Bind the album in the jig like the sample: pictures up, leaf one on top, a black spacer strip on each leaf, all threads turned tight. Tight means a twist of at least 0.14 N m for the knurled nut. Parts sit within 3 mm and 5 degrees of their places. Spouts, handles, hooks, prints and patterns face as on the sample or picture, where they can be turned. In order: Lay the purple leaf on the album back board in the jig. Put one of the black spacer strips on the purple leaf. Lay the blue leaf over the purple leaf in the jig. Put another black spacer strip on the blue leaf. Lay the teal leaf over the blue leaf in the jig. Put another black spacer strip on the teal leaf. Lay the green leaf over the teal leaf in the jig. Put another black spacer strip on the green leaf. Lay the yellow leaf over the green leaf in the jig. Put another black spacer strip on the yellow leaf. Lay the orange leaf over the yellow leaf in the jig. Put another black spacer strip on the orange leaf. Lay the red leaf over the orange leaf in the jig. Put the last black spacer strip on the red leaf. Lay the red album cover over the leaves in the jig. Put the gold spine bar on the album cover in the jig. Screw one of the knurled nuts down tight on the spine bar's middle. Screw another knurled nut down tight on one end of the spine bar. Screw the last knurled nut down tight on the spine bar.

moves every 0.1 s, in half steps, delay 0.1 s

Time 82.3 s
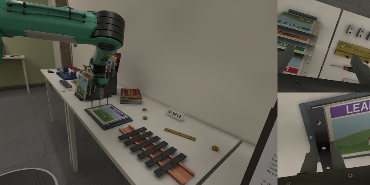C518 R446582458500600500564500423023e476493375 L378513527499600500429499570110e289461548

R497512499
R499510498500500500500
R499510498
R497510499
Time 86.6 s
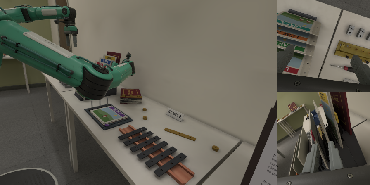C518 R457541506441509580579529555018e464536372 L378513527499600500429499570110e288461548

R501476522528488498500
R500486509513494500500
hold
hold
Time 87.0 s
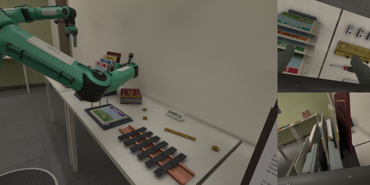C518 R458538509436499577575521562018e462539378 L378513527499600500429499570110e288461548

hold
R485498516
R471496533501500497500
R458496546
R452498553
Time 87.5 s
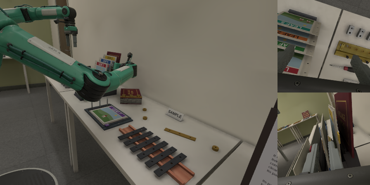C518 R455538513436499577575521562018e461539381 L378513527499600500429499570110e288461548

R450498554
R457498549
R471498533
R483500517
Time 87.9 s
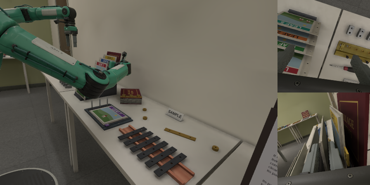C518 R445538524436499577575520562018e458540391 L378513527499600500429499570110e288461548

R493500503
hold
hold
R499498498500500500482
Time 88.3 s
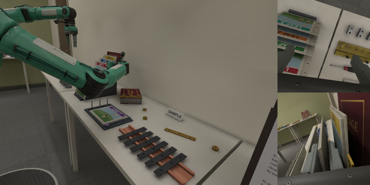C518 R443538527436499577576520562018e457541393 L378513527499600500429499570110e288461548

hold
hold
hold
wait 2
R507490488
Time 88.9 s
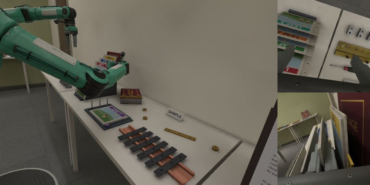C518 R443538527436499577575520562005e457541393 L378513527499600500429499570110e288461548

R519484474
R534488451
R548494433e518490449
R560496421
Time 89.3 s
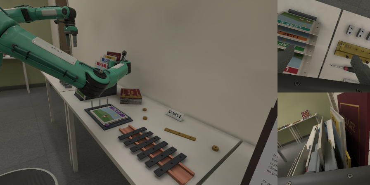C518 R447536522437500577576520562005e459540388 L378513528499600500429499570110e288461548

R565496417
R566500414
R566500414
R566498416
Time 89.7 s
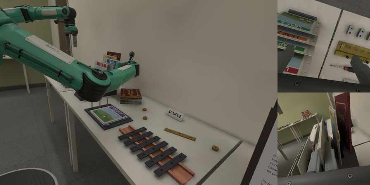C518 R462536504437500577576520562005e463538374 L378513527499600500429499570110e288461548

R564498415
R564500415497500504500
R560504416494500505500
R537512434486500513500
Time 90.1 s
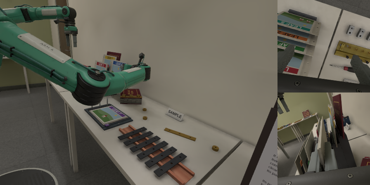C518 R477537486437500577575522562005e465535362 L378513527499600500429499570110e288461548

R515520453480502523500
R501524464475502527500e502488472
R497524466473502528500
R497524466475502527500
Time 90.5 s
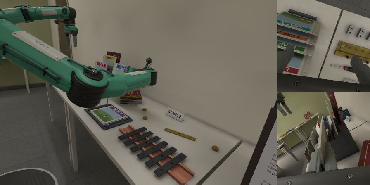C518 R482541474437501578571541557005e465533353 L378513527499600500429499570110e288461548

R497528466475502527500
R497530466474502525500
R496530464474502525500
R496532462475502527500
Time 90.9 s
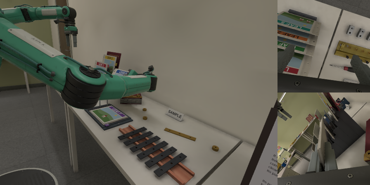C518 R482547467438503578561565546005e465531346 L378513527499600500429499570110e288461548

R493536461475500527500
R493536461475500527500
R490538460475502527500
R487540458475502527500
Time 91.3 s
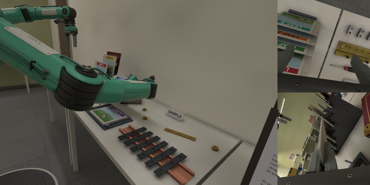C518 R482555458437505578546583531005e464530341 L378513527499600500429499570110e288461548

R488542455474502525500
R487546453474502525500
R487546453475502527500
R483548455475502527500
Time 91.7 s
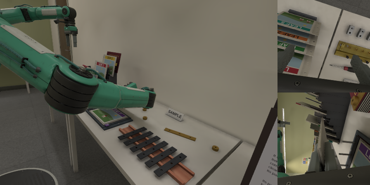C518 R479565449437508578528595513005e462530334 L378513527499600500429499570110e289461548

R483550455476500524500
R485540463483500519500
R488528475486500513500
R492512488
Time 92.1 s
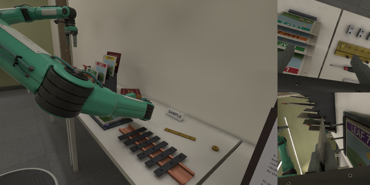C518 R477576440436509577509599496005e461530330 L378513527499600500429499570110e289461548

R496502497498500501500
hold
hold
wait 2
R497502499
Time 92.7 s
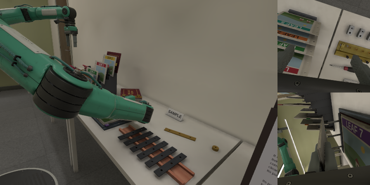C518 R476578438436510576507600493005e460530330 L378513527499600500429499570110e289461548

R497508499
R497512499
R498514501
R498516501
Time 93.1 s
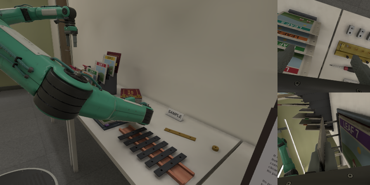C518 R476580438436510576507600493005e460531330 L378513527499600500429499570110e289461548

R497514499
R497508499
hold
hold
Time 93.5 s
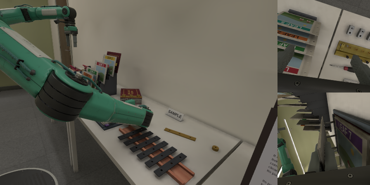C518 R476583438436510576507600493005e460533332 L378513527499600500429499570110e289461548

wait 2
R498502501495500498500
R498506501491500495500
R496508502490500494500e508486503
R496510500489500492500
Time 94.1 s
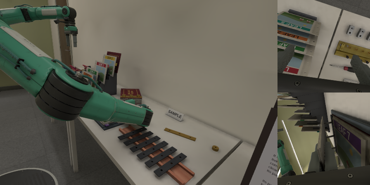C518 R476584439436513576508599490005e460532332 L378513527499600500429499570110e289461548

R496510502489500492500
R496508502492500493500
R496504500496500495500
hold
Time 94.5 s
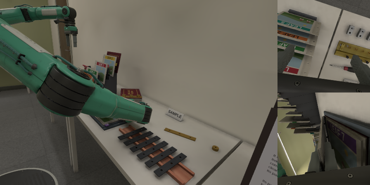C518 R476586439437522575514598483005e461529331 L378513527499600500429499570110e289461548

hold
hold
R498498501500500500540
R498498501500500500540
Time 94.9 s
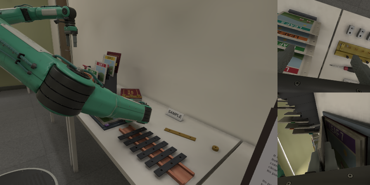C518 R476587439438523575514597482005e461529331 L378513527499600500429499570110e289461548

R497498499500500500540
R497498499500500500522
hold
hold
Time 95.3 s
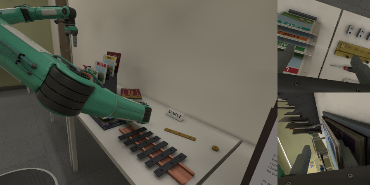C518 R476587439438523575514597482051e461529331 L378513527499600500429499570110e289461548

hold
hold
R510496484
R524496467
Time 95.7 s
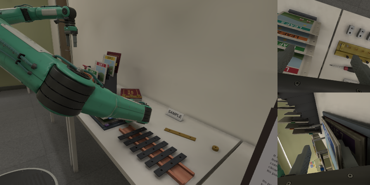C518 R476587439438523575514597482051e461529331 L378513527499600500429499570110e289461548

R534498455
R536496450
R538486449
R537478452496500495497
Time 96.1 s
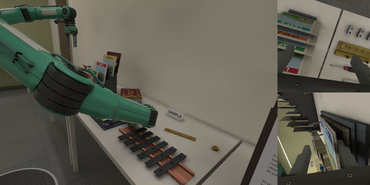C518 R483586430438523575514597482051e461528329 L378513527499600500429499570110e289461548

R528486456482500484500
R520500458467500471500
R514508460460500466500
R514512460457500465495
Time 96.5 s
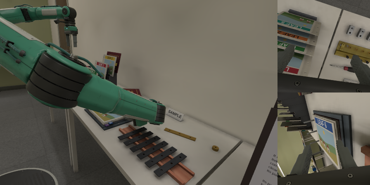C518 R490585420441539571525592469048e462520323 L378513527499600500429499570110e289461548

R514514460457500465500
R514514460457500465497
R515512457457500465500
R515510457459498464497
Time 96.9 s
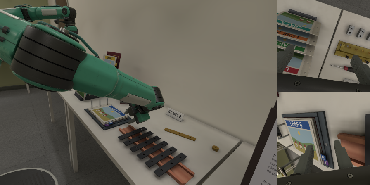C518 R493588412456573552546568443040e462509317 L378513527499600500429499570110e289461548

R515508457459498464500
R517508457457500465500
R517506457457500465500
R518504458460500466496
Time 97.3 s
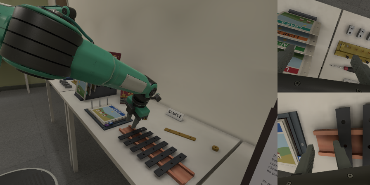C518 R497591402479594526560533427037e462504315 L378513527499600500429499570110e289461548

R514502469469500472500
R508500479479500483500
R503498488489500490500
R500498496
